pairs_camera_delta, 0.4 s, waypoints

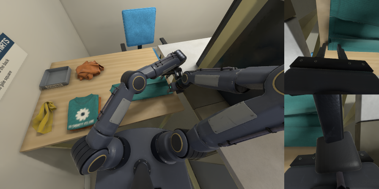R 209 -28 680, -15 25 96, 96 -18 20, 37. L 176 -137 749, -13 31 94, -96 18 -20, 37. Base. Head -5 58. Camera 585, 0 -53 -85

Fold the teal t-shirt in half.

R: position x=-1 y=+3 z=+6 rotation rx=+0.2 ry=+0.0 rz=-0.3 | L: position x=-1 y=+3 z=+7 rotation rx=+0.3 ry=-0.2 rz=-0.1 | base forward=+1 left=-1 turn_left=+0.0 | head pan=-0.2 tilt=-0.1
